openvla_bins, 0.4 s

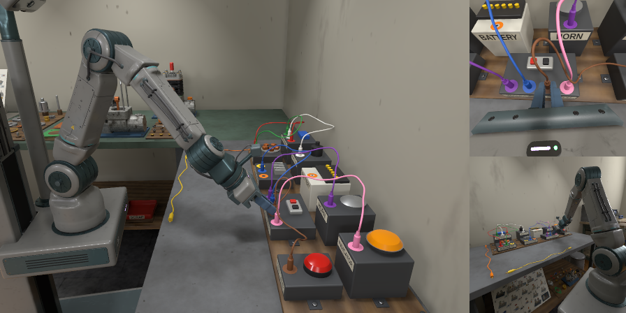R 92 130 828, 71 61 35, 14 36 -92, 10. Camera 495, 0 -93 -37

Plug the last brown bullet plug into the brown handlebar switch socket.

127 127 127 128 128 128 46
